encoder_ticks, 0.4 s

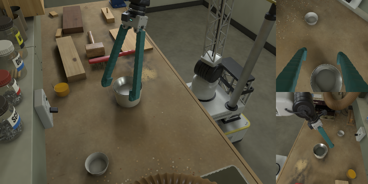R joints -20 4 93 6 60 163, 769 305 159, 32 22 -92, 58 -82 1, 122. Torso joints 146. Camera 911 955 775, -24 -68 -69, -94 33 0
1816,2097,3111,2120,2731,3901,122,146

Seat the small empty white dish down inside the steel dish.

1776,2167,3028,2130,2730,3898,122,146
